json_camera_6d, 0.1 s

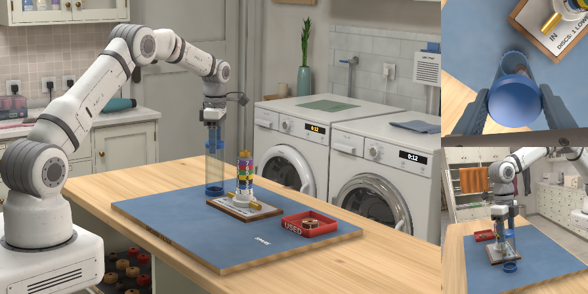R -16 -1 2065, -1 97 24, -19 23 -95, 57. Camera 683, 1 -97 -25
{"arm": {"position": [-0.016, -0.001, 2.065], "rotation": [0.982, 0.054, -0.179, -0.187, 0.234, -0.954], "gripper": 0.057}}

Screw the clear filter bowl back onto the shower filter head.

{"arm": {"position": [-0.016, -0.035, 2.056], "rotation": [0.988, 0.047, -0.145, -0.152, 0.244, -0.958], "gripper": 0.046}}
